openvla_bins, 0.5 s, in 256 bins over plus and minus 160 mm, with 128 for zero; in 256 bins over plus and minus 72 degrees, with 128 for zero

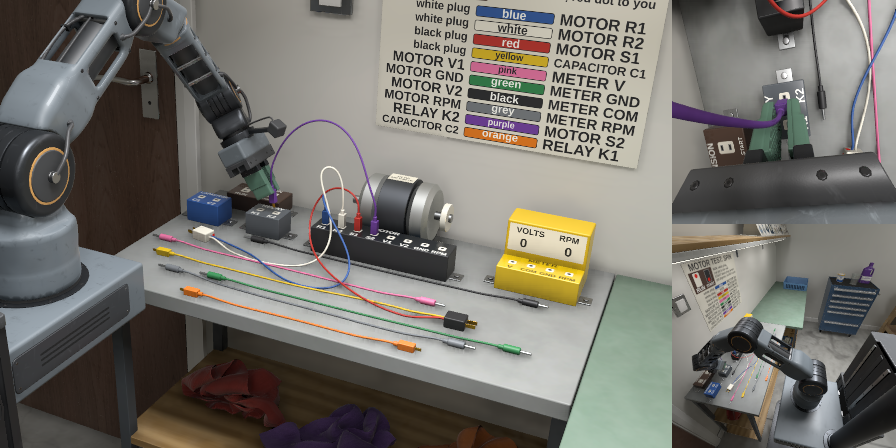R -132 -66 1604, 46 87 16, -41 37 -84, 11. Base. Camera 1492, 3 -91 -41

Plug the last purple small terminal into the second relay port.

131 132 128 128 128 128 0 128 128 128
